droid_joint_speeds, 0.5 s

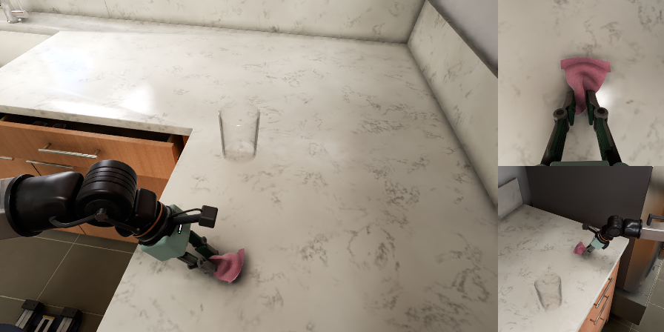R joints -20 92 137 143 -8 -61 -165, 866 264 1001, 53 6 -84, 12 -99 1, 16. Torso joints 674. Camera 967 39 1504, -9 69 -72, 99 15 2

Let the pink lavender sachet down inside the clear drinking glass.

[-0.01, 0.13, 0.013, 0.013, 0.03, -0.21, -0.01, 0.90, 0.000]
